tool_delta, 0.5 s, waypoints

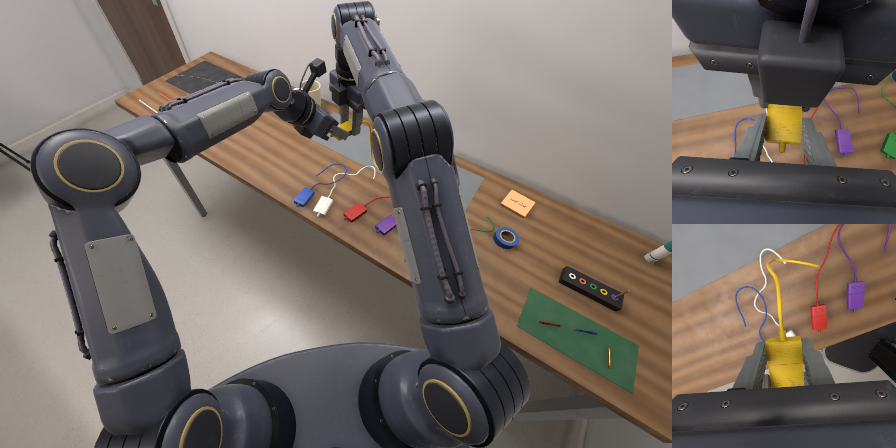R 36 462 621, 1 100 1, 58 0 -81, 38. L 5 458 599, 59 69 42, 58 0 -81, 38. Camera 710, 0 82 57, 100 0 0

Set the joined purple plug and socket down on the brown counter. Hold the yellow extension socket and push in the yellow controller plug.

R491500499501490500489 L507499507500498501489
